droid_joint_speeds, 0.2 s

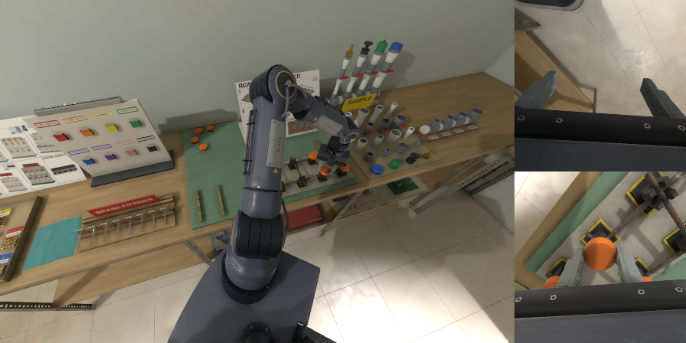R joints 67 37 -61 94 51 56 -55, -68 -625 86, 0 0 -100, 100 3 0, 40. L joints 14 -5 -4 113 -21 66 -11, 315 363 263, 0 0 -100, 0 100 0, 110. Torso joints 522. Base. Head -66 54. Camera 0 -67 746, 24 -53 -81, -91 -41 0

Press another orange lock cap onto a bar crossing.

[-0.01, 0.00, 0.00, 0.02, 0.00, -0.02, 0.00, 0.72, 0.00, 0.00, 0.00, 0.00, 0.00, 0.00, 0.00, 0.00, 0.000, 0.000, 0.000, 0.00, 0.00, 0.00]
